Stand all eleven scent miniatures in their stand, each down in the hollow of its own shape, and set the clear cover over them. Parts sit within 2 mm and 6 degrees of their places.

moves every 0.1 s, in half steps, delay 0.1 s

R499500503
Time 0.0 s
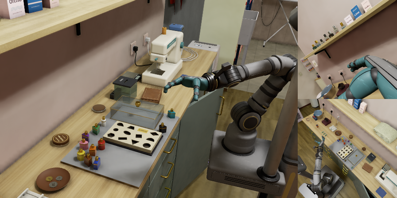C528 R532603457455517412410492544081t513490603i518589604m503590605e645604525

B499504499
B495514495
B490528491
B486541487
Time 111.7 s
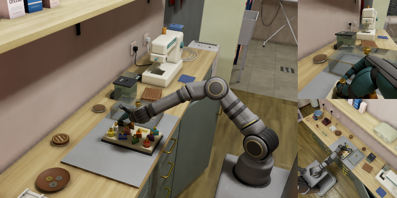C528 R479689550434571525534498594005t513526604i514550606m506538554e574625512

R521466511501498502500t500496500i500505500
R534456522t500491500i500510500m500499504
R552452541499496503500t500486500i499514499m500500504
R567454558t500488500i499513499m500499506
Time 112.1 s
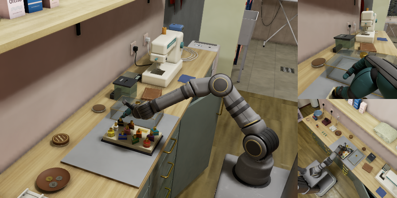C528 R483684552433570525533498594015t513520605i514557606m506537556e577621511

R579464574499498503500m500500505
R583474581499498503500
R578484579499496503500e561472508
R569490573
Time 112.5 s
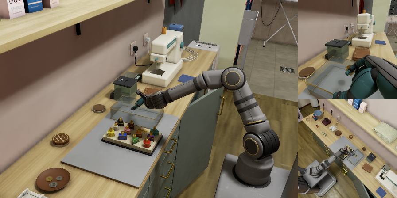C528 R497678565431569523531499595030t513510604i513568605m506537562e589613512

R555494560498498501500
R543498549498498501500
R528502535
R518504522
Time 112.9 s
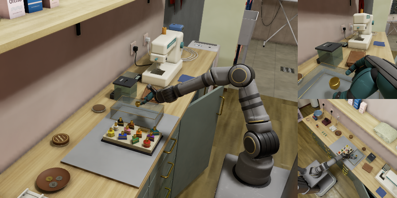C528 R506677575430568521529500596030t513510604i513568605m506537562e596610513

R506504510
hold
hold
hold
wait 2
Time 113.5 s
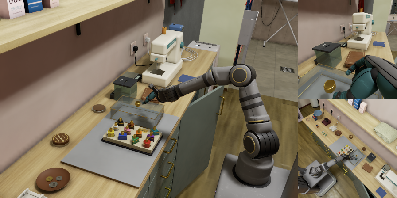C528 R507677577430568521529500596030t513510604i513568605m506537562e597610513

R500498500
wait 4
Rt500498500i501504501m499499504
Rt500492501i503508501m499503519
Rt500485500i504515500m499522536
Rt500483498i505515499m500544537
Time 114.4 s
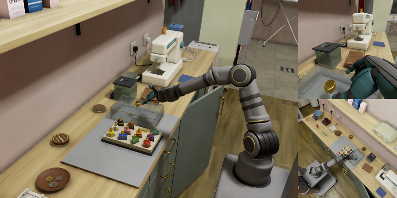C528 R508677577430568521529500596038t513505605i515574606m505537574e597610513

Rt500487498i505510499m501545523
Ri503506499m502533508
Rm501517500
hold
